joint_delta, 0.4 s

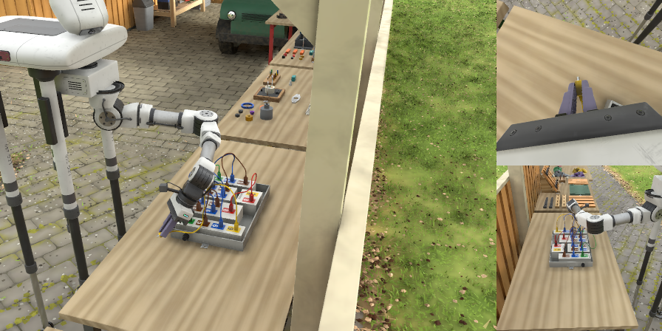R joints -22 84 94 99 62 73 72, 593 -318 71, -47 -35 -81, -60 80 0, 12. Torso joints 684. Base. Camera 1195 -1470 1026, -24 84 -48, 96 28 2

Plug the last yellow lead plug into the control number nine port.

R528562505382543494422488 B500500500
